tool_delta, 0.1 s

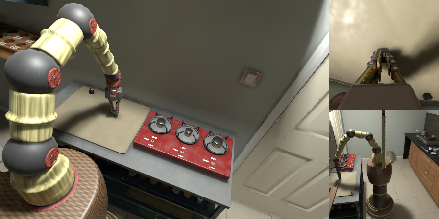R -197 860 860, 0 100 1, -100 0 -8, 11. Base. Camera 912, 10 68 73, 99 -14 0

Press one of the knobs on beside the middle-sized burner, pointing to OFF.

R523479473500500489489 B500500500
